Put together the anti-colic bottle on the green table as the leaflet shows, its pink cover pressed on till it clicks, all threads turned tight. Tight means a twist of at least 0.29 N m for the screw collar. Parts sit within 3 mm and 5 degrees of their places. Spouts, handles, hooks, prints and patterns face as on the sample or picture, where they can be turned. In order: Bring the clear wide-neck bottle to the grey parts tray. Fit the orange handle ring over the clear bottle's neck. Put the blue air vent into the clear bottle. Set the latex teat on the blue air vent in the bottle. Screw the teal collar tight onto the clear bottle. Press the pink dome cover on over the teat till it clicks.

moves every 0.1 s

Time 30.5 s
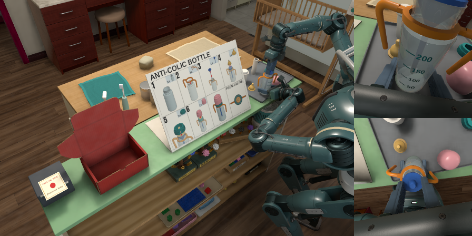C544 R618696541500600500573500569030e689643567 L616721546451537579585500553052e592723451

R499490501e501494496
R493488504
R483493510
R474505515
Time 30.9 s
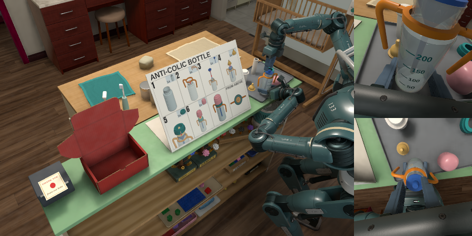C544 R614692544500600500573500569030e686642565 L616721546451537579585500553052e592723451

R468518516
R473532513500500500517
R484542507e486513503
R493541502
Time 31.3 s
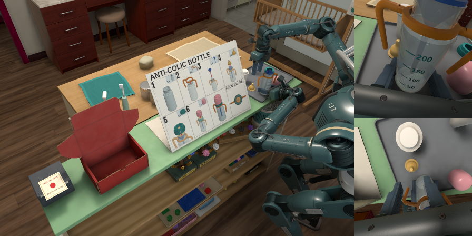C544 R603705549501600499573500569045e677648565 L616721546451537579585500553052e592723451

R498532500
R500519500
R500508500
hold
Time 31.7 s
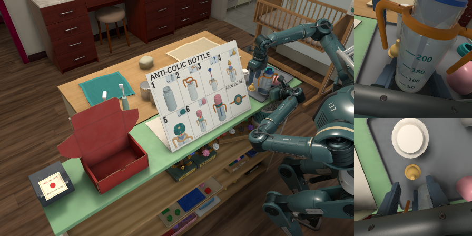C544 R602714549500600500573500569047e675651567 L616721546451537579585500553052e592723451

hold
hold
R500508500
R500517500
R500523500
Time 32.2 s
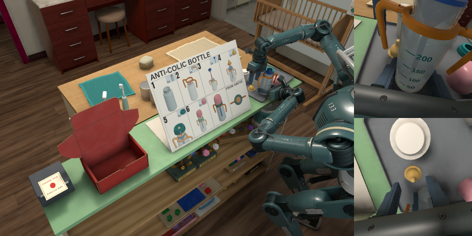C544 R602718549500600500573500569047e675652568 L616721546451537579585500553052e592723451

R500524500
R500521500
R499513500
R500507500e499499498
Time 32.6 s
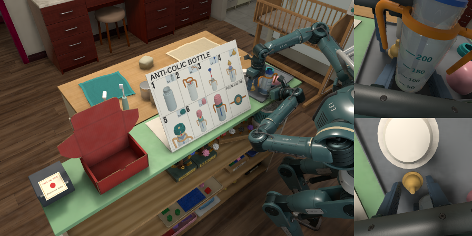C544 R602727549500600499573500569047e674656569 L616721546451537579585500553052e592723451

Re500497498
hold
R500500500500500500479
hold
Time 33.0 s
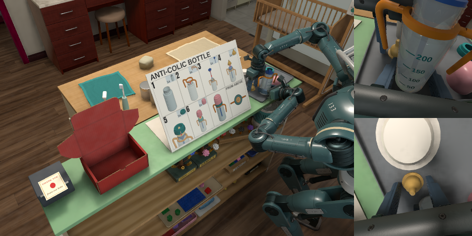C544 R602727549500600500573500569047e674655568 L616721546451537579585500553052e592723451

hold
hold
hold
hold
